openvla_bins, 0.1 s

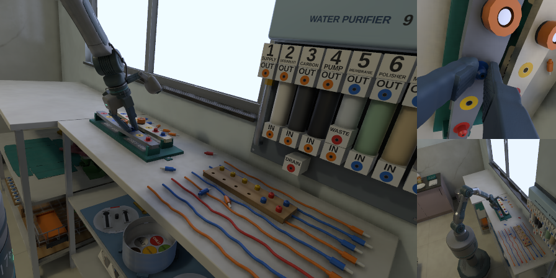R -285 -44 898, 13 81 57, 69 -49 53, 12. Base. Camera 1197, 15 -93 -33

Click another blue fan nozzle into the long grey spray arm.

128 128 128 128 128 128 21 128 128 128
